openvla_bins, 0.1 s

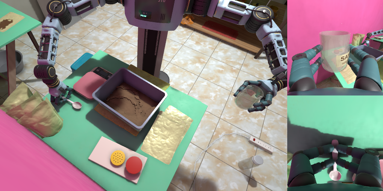R -442 22 953, 6 59 80, 48 -72 50, 4, tips 19 -10 108, 19 10 107, -19 9 108, -19 -9 107. L 393 14 646, -89 37 -26, -45 -76 46, 56, tips 19 35 131, 19 -38 131, -19 -39 131, -19 37 131. Base. Camera 828, 5 -55 -84

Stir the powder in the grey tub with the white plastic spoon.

128 128 128 128 128 128 0 128 128 128 128 128 128 128 128 128 128 128 128 128 128 128 128 128 128 95 128 128 128 128 128 128 128 128 128 128 128 128 128 128 128
